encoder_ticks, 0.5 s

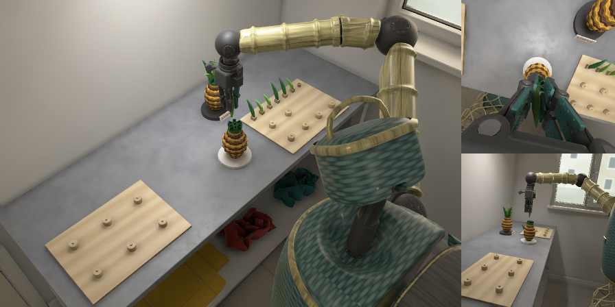R joints 131 46 56 103 -63 -82 43, 723 -245 1035, 0 1 -100, 7 -100 -1, 14. Torso joints 532. Base. Camera -132 499 1997, 51 -45 -73, -66 -75 -1
3540,2569,2681,3221,1329,1121,2532,14,532,0,0,2048

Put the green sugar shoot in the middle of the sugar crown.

3544,2581,2666,3250,1310,1138,2545,11,532,0,0,2048
